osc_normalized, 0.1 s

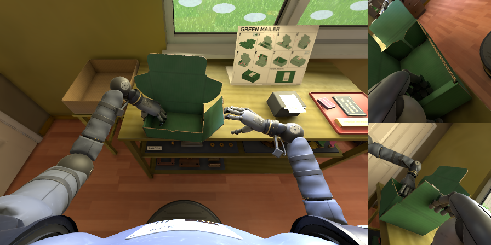R 474 -184 77, 31 65 -70, 31 63 72, 88, tips 15 -5 124, 21 97 125, 4 98 125, -13 99 121, -28 98 105. L 527 143 19, 1 4 -100, 8 100 4, 49, tips 15 -14 124, 21 -78 126, 4 -79 126, -12 -80 121, -27 -81 110. Base. Head 0 54. Camera 119 0 585, 58 0 -81, 0 -100 0

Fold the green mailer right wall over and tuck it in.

[0.042, 0.069, 0.013, 0.048, -0.013, 0.088, -0.83, 0.000, 0.000, 0.000, 0.000, 0.000, 0.000, 0.000, 0.000, 0.000, 0.000, 0.000, 0.000, 0.000, 0.000, 0.000, 0.000, 0.000, 0.000, 0.000, 0.000, 0.000, -0.13, 0.000, 0.000, 0.000, 0.000, -0.006, -0.001, 0.000, 0.000, 0.000, 0.000, 0.000, 0.000, 0.000, 0.000, 0.000, 0.000, 0.000, 0.000, 0.000, 0.000]
